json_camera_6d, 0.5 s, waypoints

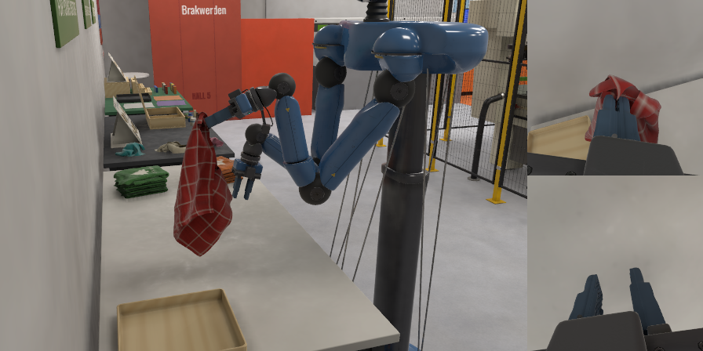R -81 69 1747, -25 94 23, -93 -16 -34, 32. L -149 -152 1389, -90 43 7, 5 -5 100, 2. Base. Camera 800, 0 -95 -31
{"right": {"position": [-0.081, 0.069, 1.747], "rotation": [0.285, 0.298, -0.911, -0.926, -0.158, -0.342], "gripper": 0.032}, "left": {"position": [-0.149, -0.152, 1.389], "rotation": [-0.433, -0.901, -0.019, 0.055, -0.048, 0.997], "gripper": 0.002}, "base": [0.000, 0.000, 0.000]}

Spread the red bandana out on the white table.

{"right": {"position": [-0.081, 0.069, 1.747], "rotation": [0.285, 0.298, -0.911, -0.926, -0.158, -0.342], "gripper": 0.032}, "left": {"position": [-0.138, -0.217, 1.375], "rotation": [-0.285, -0.956, -0.068, -0.009, -0.068, 0.998], "gripper": 0.002}, "base": [0.000, 0.000, 0.000]}
